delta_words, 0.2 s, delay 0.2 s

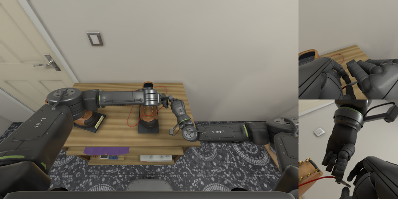R 122 496 388, -16 54 83, -25 -83 49, 6, tips 15 26 90, 15 53 92, 5 37 62, -8 34 55, -18 33 49. L 105 507 381, 52 85 -10, -2 -11 -99, 0, tips 14 -30 90, 16 -45 91, 6 -38 54, -8 -35 49, -18 -34 44. Base. Head 0 50. Camera 714, 0 77 64, 100 0 0

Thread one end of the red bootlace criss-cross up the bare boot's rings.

R right 14 up 14 away 2 tipnear 1 open 1t500500500i500499500m500500500r500500499l500500500 L left 44 down 11 near 36 tipaway 0 open 1t501497499i500504498m500500500r500500500l500500500 B500500500 E500500
